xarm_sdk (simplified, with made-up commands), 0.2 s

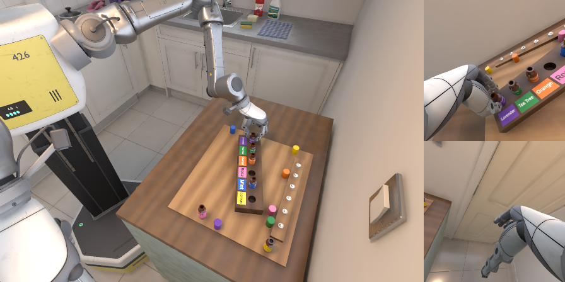R 661 -26 327, 0 0 -100, 100 0 0, 104, tips 9 -10 133, 25 112 135, 7 113 135, -11 113 131. L 479 588 74, 2 -1 -100, -78 -62 0, 15, tips 16 -33 134, 27 -65 136, 7 -63 135, -11 -47 60. Base. Camera 843 67 699, -52 44 -73, 64 77 0
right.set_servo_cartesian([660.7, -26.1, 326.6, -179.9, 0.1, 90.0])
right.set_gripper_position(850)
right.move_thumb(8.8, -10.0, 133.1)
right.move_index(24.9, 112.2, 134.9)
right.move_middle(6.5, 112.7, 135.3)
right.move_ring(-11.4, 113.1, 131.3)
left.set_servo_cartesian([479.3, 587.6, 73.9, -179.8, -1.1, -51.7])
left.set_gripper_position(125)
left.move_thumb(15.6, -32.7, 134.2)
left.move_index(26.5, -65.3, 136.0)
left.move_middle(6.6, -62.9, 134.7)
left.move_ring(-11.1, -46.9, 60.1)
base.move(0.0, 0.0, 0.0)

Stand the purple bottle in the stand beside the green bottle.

left.set_servo_cartesian([479.2, 587.2, 71.0, -179.7, -1.1, -51.7])
left.set_gripper_position(0)
left.move_thumb(14.7, -46.1, 130.5)
left.move_index(23.9, -52.4, 131.5)
left.move_middle(7.3, -60.8, 134.5)
left.move_ring(-11.1, -47.0, 60.1)
base.move(-0.1, -0.2, 0.0)
